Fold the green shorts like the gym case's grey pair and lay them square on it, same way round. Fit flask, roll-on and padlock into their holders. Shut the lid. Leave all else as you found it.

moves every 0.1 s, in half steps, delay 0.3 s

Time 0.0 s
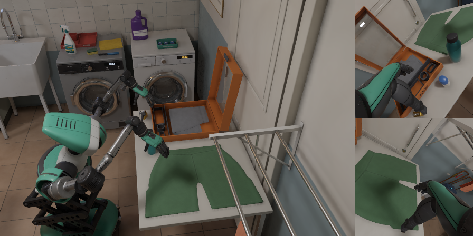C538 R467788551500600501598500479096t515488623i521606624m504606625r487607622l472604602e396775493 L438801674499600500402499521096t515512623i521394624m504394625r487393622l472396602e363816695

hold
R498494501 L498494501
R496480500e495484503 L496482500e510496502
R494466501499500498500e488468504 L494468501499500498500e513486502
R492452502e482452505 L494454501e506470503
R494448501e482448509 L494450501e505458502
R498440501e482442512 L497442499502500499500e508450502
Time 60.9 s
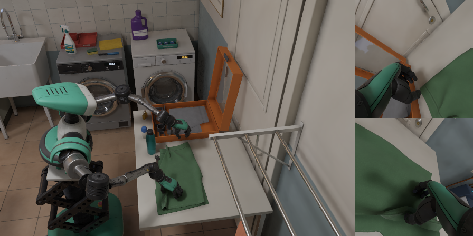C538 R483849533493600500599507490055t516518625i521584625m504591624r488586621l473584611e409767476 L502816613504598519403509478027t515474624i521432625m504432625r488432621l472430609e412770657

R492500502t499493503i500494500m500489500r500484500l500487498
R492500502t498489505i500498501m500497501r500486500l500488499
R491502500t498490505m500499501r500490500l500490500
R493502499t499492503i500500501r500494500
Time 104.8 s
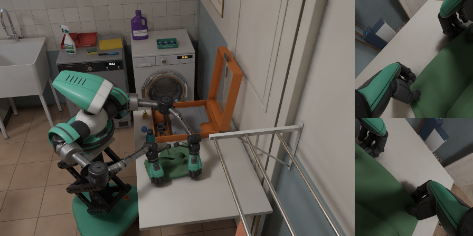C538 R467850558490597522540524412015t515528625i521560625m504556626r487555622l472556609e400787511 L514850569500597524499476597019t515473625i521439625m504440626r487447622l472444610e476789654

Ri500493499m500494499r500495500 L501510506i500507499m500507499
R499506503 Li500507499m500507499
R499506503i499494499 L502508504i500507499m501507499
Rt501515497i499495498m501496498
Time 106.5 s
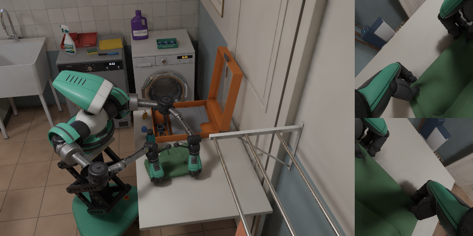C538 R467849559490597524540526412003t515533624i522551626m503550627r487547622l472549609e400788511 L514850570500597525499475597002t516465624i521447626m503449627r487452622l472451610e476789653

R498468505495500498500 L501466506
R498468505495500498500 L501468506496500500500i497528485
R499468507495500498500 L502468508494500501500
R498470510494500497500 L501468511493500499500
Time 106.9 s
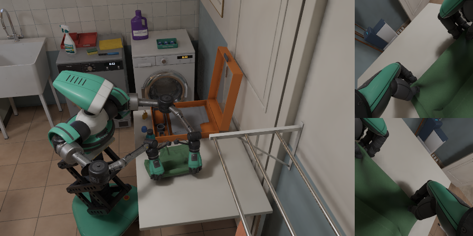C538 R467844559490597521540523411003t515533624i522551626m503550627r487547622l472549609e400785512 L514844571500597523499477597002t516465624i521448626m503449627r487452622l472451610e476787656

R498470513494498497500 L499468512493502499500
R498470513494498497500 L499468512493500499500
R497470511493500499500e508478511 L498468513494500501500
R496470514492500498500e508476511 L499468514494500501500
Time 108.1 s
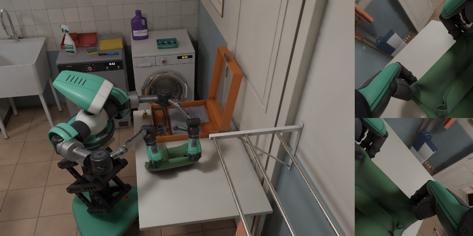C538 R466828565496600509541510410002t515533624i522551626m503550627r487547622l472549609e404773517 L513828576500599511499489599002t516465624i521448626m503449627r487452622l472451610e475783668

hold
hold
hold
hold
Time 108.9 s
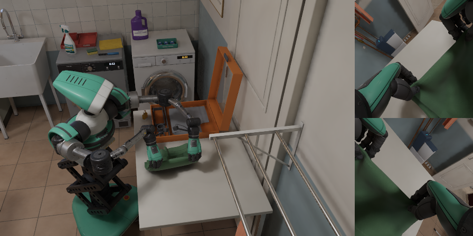C538 R466828565496599509541510410002t515533624i522551626m503550627r487547622l472549609e404772517 L513828576500599511499489599002t516465624i521448626m503449627r487452622l472451610e475783668

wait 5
R498486505 L500486504497500499500
R498472513497500499500e504472512 L498472510496500500500e497486515
R498458517495498498500e503452519 L500456516494498501500
R498448517494498497500e502440524 L499446519493498499500
R499442514494498497500e496436522 L499442519493498499500
R498444510494498497500e493446517 L497442515493498499500
R501444506494498497500e491452516 L498442513491498500500
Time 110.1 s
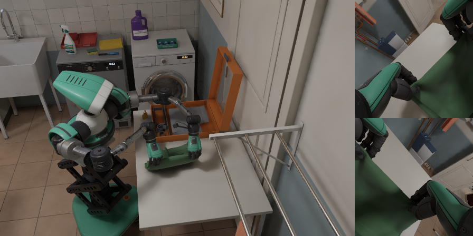C538 R466824567496600507542508410002t515533624i522551626m503550627r487547622l472549609e405767519 L513824578500600509499491600002t516465624i521448626m503449627r487452622l472451610e474781670

R500444504494498497500e490450519 L498444510491496500500
R500442500494494497500e485456510 L498442508493494499500
R501442497492490498500e488468507 L497442506493492499500
R502442490492488498500e485476497 L496440505493490499500
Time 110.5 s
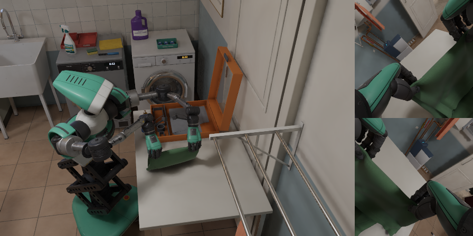C538 R466812569499600503543503410002t515533624i522551626m503550627r487547622l472549609e404756524 L513812581500600503497497600001t516465624i521448626m503449627r487452622l472451610e473778675

R503442485492488498500e482474496 L497442504492486498500
R506442481494488497500e480476492 L497444504492486498500
R507444478494486497500e480476492 L497444504492486498500
R507448476492486498500 L497446504494486497500t506454473
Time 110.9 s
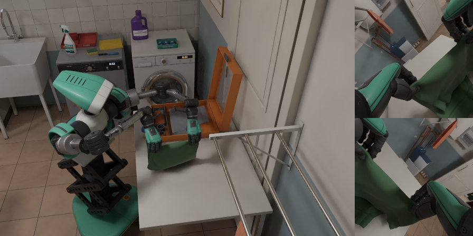C538 R466800569501600497549497413002t515533624i522551626m503550627r487547622l472549609e401748525 L513800582501600497491503600001t516465624i521448626m503449627r487452622l472451610e472775677

R506452474492484498500 L496450502494486497500
R509454470494482497500 L497456499495484498500
R510456468495480496500 L497458495495480498500
R511460462495480496500 L495458491494480497500
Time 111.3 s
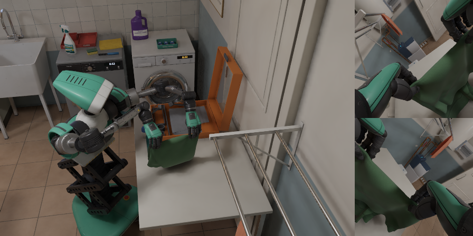C538 R468789564503600492557492418002t515533624i522551626m503550627r487547622l472549609e397743523 L512789583504600492481509598001t516465624i521448626m503449627r487452622l472451610e471772680

R511462460494480497500 L493460490494480497500
R512464459494480497500 L492464489495480496500
R514468458495480496500 L493468488495480496500i497529485
R514472458495480496500 L493472488495480496500
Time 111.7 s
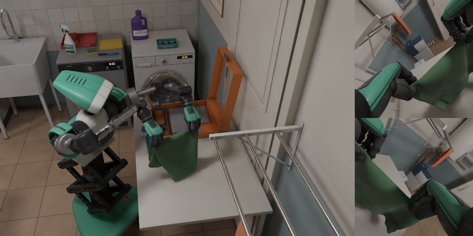C538 R470780557507599489567487427002t516533624i522551626m503550627r487547622l472549609e391742518 L512780582507599488469513594001t516465624i521447626m503449627r487452622l472451610e470770680

R514476458495480496500 L492474486495480498500
R514478458495480496500 L490478485496480497500
R514480458497480495500 L490478485495478496500t507453472
R515482460497478495500 L491482482497478495500
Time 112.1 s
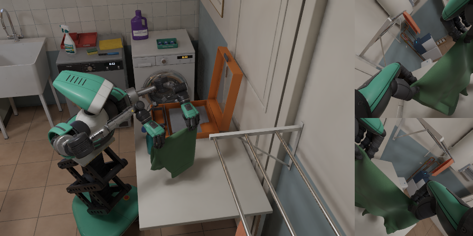C538 R474773548511598486577483438002t516534624i522551626m503550627r487547622l472549609e386742513 L511773579512598486456518588001t515465624i521448626m503449627r487452622l472451610e470767679

R515482460498478496500 L491482482498480496500
R517484459496480497500 L490484481498480496500
R517488459497480495500 L490486481496480497500e500482484
R513492466498482496500 L490490485496484497500e500484487
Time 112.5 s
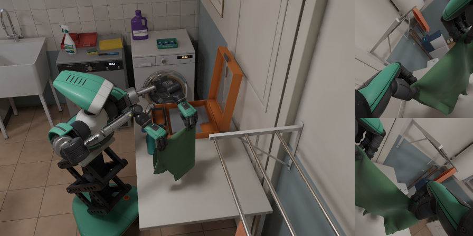C538 R477769540516598486585479451002t516534624i522551626m503550627r487547622l472549609e382745507 L510769576517597485443522579001t515465624i521448626m503449627r487452622l472451610e471765677

R509494475498488496500 L492494489498488496500e501490488
R504496486499494498500 L494496494499492498500e501494493
hold
hold
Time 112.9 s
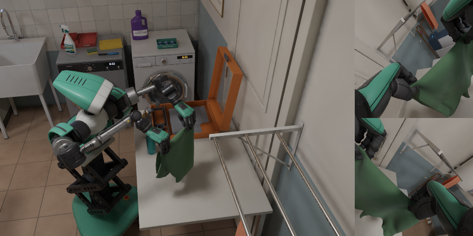C538 R481767532520597486590476464002t516534624i522551626m503550627r487547622l472549609e378748503 L508766572521597486434525571001t515465624i521448626m503449627r487452622l472451610e471761673

hold
hold
hold
hold
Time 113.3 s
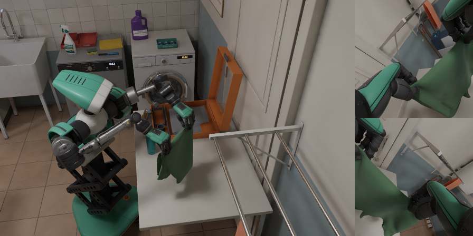C538 R481766530521597487591475467002t516534624i522551626m503550627r487547622l472549609e378748502 L507766571522597486431526568001t515465624i521448626m503449627r487452622l472451610e471760672

R498498501
hold
hold
hold
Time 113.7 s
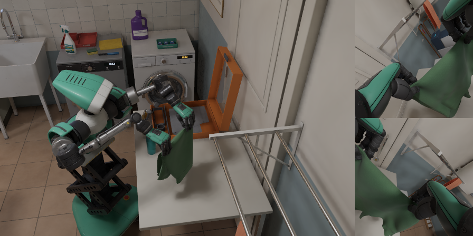C538 R482767530521597487591475466002t516534624i522551626m503550627r487547622l472549609e378749502 L507766571522597486431525568001t515465624i521448626m503449627r487452622l472451610e471760672

hold
hold
hold
hold
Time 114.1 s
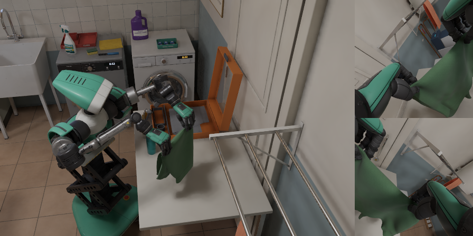C538 R482767530522597487591475466002t516534624i522551626m503550627r487547622l472549609e378749502 L507766571522597486431525568001t515465624i521448626m503449627r487452622l472451610e471760672

hold
hold
hold
hold
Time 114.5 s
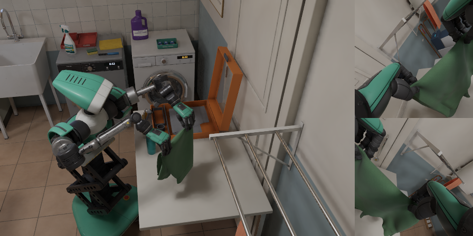C538 R482767530522597487591475466002t516534624i522551626m503550627r487547622l472549609e378749502 L507766571522597486431525568001t515465624i521448626m503449627r487452622l472451610e471760672

hold
hold
hold
hold
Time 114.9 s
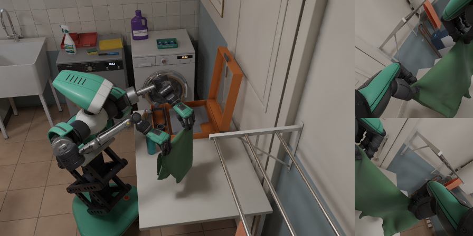C538 R482767530522597487591475466002t516534624i522551626m503550627r487547622l472549609e378749502 L507766571522597486431525568001t515465624i521448626m503449627r487452622l472451610e471760672

hold
hold
hold
hold
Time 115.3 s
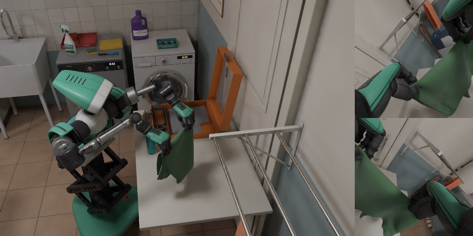C538 R482767530522597487591475466002t516534624i522551626m503550627r487547622l472549609e378749502 L507766571522597486431525568001t515465624i521448626m503449627r487452622l472451610e471760672

hold
hold
hold
hold
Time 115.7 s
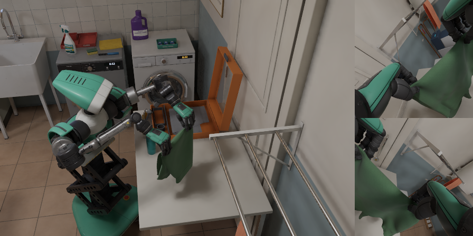C538 R482767530522597487591475466002t516534624i522551626m503550627r487547622l472549609e378749502 L507766571522597486431525568001t515465624i521448626m503449627r487452622l472451610e471760672

hold
hold
hold
hold
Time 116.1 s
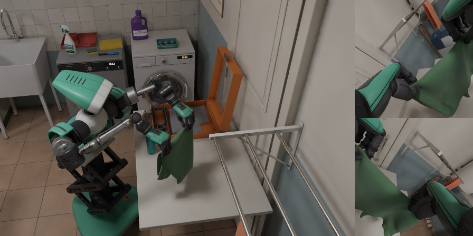C538 R482767530522597487591475466002t516534624i522551626m503550627r487547622l472549609e378749502 L507766571522597486431525568001t515465624i521448626m503449627r487452622l472451610e471760672

B500501502
B499506510
B496515526
B493525543
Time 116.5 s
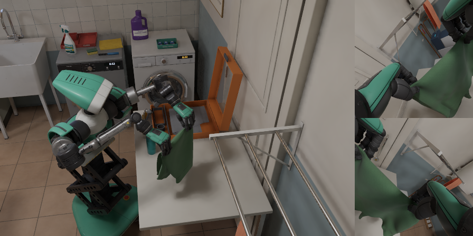C538 R482767530522597487591475466002t516534624i522552626m503550627r487547622l472549609e378749502 L507766571522597486431525568001t515465624i521448626m503449627r487452622l472451610e471760672

B491533557
B490539566
B489540570
B489538567
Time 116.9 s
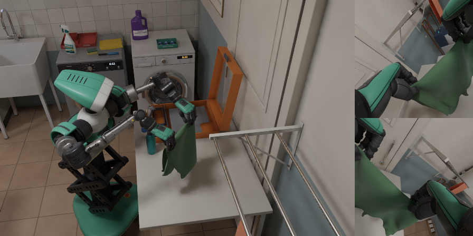C538 R488767542523597489593475472002t516534624i522552626m503550627r487547622l472549609e387749509 L511766585523597488427525564001t515465624i521448626m503449627r487452622l472451610e469760685

B491533559
R494496494 B493527547
B495518532
hold
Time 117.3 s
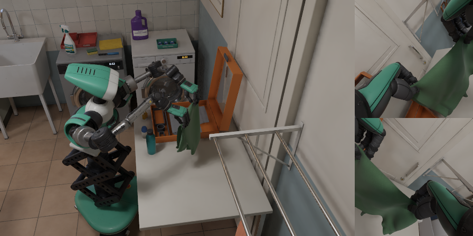C538 R505767587524597492597475491002t516534624i522552626m503550627r487547622l472549609e411749532 L519767634525597492416525548001t515465624i521448626m503449627r487452622l472451610e457760721

B500502503
B501500501
B500502504
B499503506
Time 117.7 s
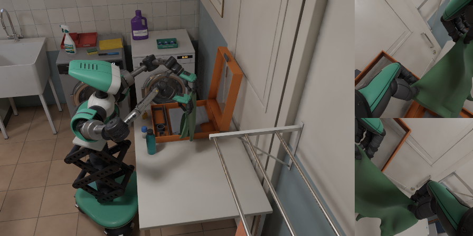C538 R509766611525597494597475501002t517534624i522552626m503550627r487547622l472549609e422748546 L518766658525597494412526539001t515465624i521448626m503449627r487452622l472451610e448761739

B499505507
B499506508
B499506509
B498506511
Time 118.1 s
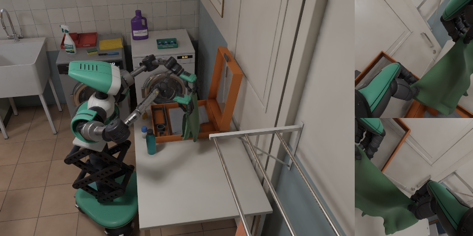C538 R510767610525597495597475502002t517534624i522552626m503550627r487547622l472549609e423749547 L518766658525597495411525539001t515465624i521448626m503449627r487452622l472451610e448760740

B498507513
B498508514
B498508514
B498509515
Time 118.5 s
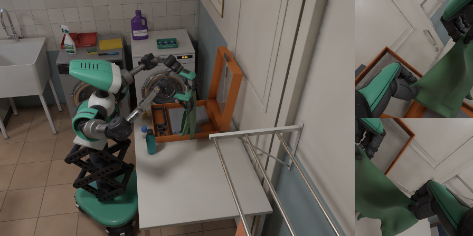C538 R510767617525597496597475504002t517534624i522552626m503550627r487547622l472549609e425749551 L518766665526597496410525536001t515465624i521448626m503449627r487452622l472451610e445760745

B498510516
B498510517
B498510518
B498510518
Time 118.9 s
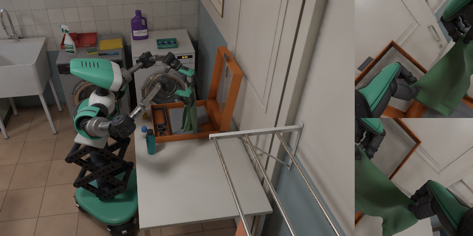C538 R511766627525597497597475508002t517534624i522552626m503550627r487547622l472549609e429749557 L517766675526597497409525532001t515465624i521448626m503449627r487452622l472451610e441760751

B498511518
B497511518
B497511519
B497510519
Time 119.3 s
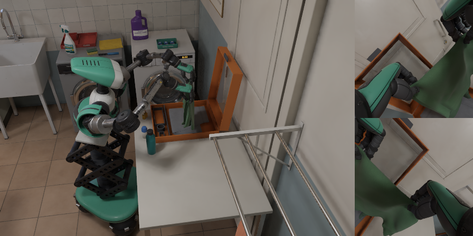C538 R512766639525597498596475513002t517534624i522552626m503550627r487547622l472549609e433749565 L515766687526597498407525528001t514465624i521448626m503449627r487452622l472451610e435760759

B498510518
B498510517
B498510517
B498510517
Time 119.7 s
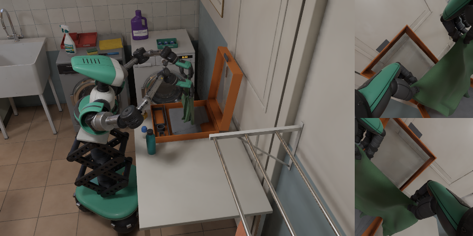C538 R511766651525597500595475518002t517534624i522552626m503550627r487547622l472549609e437749574 L512766700526597499406526523001t514465624i521448626m503449627r487452622l472451610e428760768

B498509516
B498508514
B498508513
B498507512
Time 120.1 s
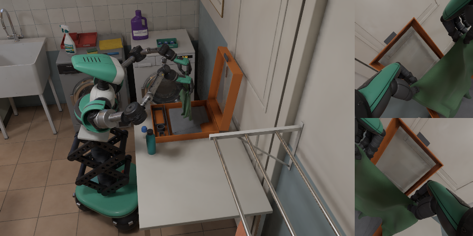C538 R511767663525597501594475523002t517534624i522552626m503550627r487547622l472549609e441749582 L509766711526597501405525518001t514465624i521448626m503449627r487452622l472451610e422760775

B499506511
B499505510
B499505508
B499504507
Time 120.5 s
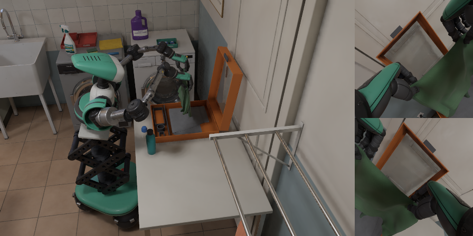C538 R510766672525597502593475527002t517534624i522552626m503550627r487547622l472549609e443749588 L506766720526597502404525514001t514465624i521448626m503449627r487452622l472451610e417760781

B499503505
B500502504
hold
hold
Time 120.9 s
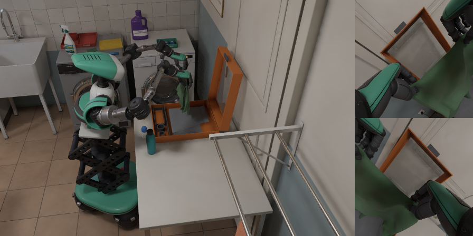C538 R509767678525597503592475529002t517534624i522552626m503550627r487547622l472549609e444749592 L504766726526597502404525512001t514465624i521448626m503449627r487452622l472451610e414760784

hold
hold
hold
hold
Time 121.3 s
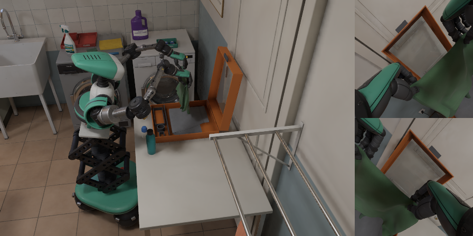C538 R509767679525597503592475530002t517534624i522552626m503550627r487547622l472549609e445749593 L504766728526597502404525511001t514465624i521448626m503449627r487452622l472451610e413760785

hold
hold
hold
hold
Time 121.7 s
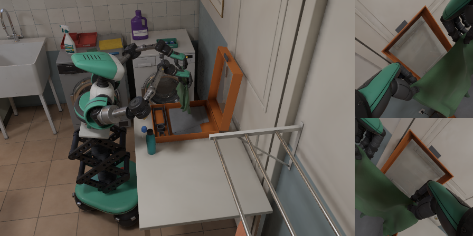C538 R509766679525597503592475530002t517534624i522552626m503550627r487547622l472549609e445749593 L504766727526597502404525511001t514465624i521448626m503449627r487452622l472451610e413760785

hold
hold
hold
hold
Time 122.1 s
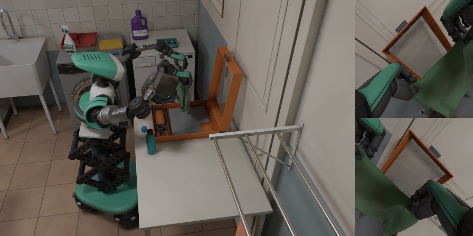C538 R509766679525597503592475530002t517534624i522552626m503550627r487547622l472549609e445749593 L504766727526597502404525511001t514465624i521448626m503449627r487452622l472451610e413760785

hold
hold
hold
hold
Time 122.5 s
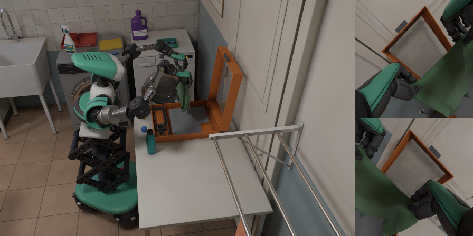C538 R509767679525597503592475530002t517534624i522552626m503550627r487547622l472549609e445749593 L504766727526597502404525511001t514465624i521448626m503449627r487452622l472451610e413760785

hold
hold
hold
hold
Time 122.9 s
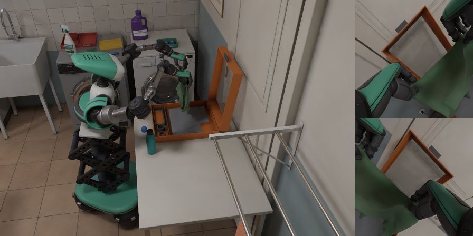C538 R509766679525597503592475530002t517534624i522552626m503550627r487547622l472549609e445749593 L504766727526597502404525511001t514465624i521448626m503449627r487452622l472451610e413760785

hold
hold
hold
hold
hold
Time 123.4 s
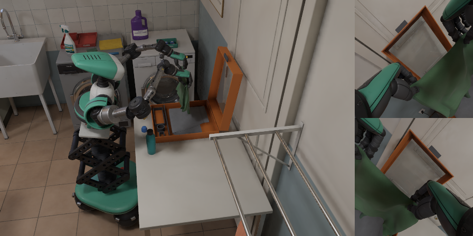C538 R509766679525597503592475530002t517534624i522552626m503550627r487547622l472549609e445749593 L504766727526597502404525511001t514465624i521448626m503449627r487452622l472451610e413760785

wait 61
R508498498 L508498498
R519498497501500497500 L519498497501500497500
R532498496500498496500 L531498495500498496500
R540496494500498496500 L538496495500498496500
R543496495502498495500 L541496496502498495500
R543496495501500493500 L541498496502500495500
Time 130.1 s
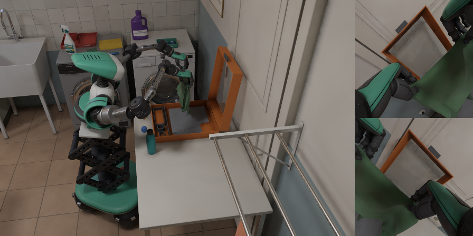C538 R512766679526596503592474530002t517534624i522552626m503550627r487547622l472549609e445749593 L507766727527596503404526511001t514465624i521448626m503449627r487452622l472451610e414760784

R543496495501500493500 L541498496501500493500
R544496497502498495500 L541496496499498494500
R542498498502498495500e505500513 L541496496501498493500
R542498498501498493500 L540498499502498495500
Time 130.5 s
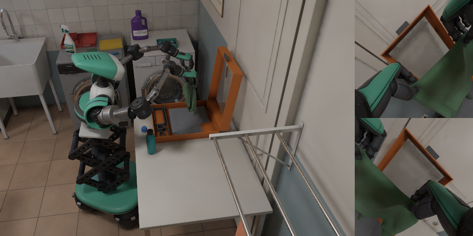C538 R521766678530595503591471531002t517534624i522552626m503550627r487547622l472549609e447751595 L516766726530595503405529511001t514465624i521448626m503449627r487452622l472451610e418760780

R542496498 L540498499502498495500e517496482
R542498498500500496500 L540496499501498493500e516494480
R542498498501500493500 L540496499e516496480
R543500500501498493500 L540500499500500496500e516498480
